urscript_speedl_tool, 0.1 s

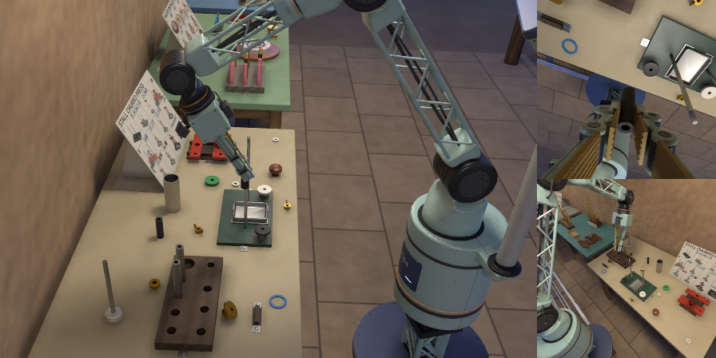R -33 870 1288, 48 87 10, -23 2 97, 19. Base. Camera 1185, 2 57 82, 100 -4 0

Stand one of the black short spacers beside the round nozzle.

speedl(in_tool([-0.105, 0.191, -0.079, 0.00, 0.00, 0.00]), a=5)
rq_move(255)
set_base([0.000, 0.000, 0.00])
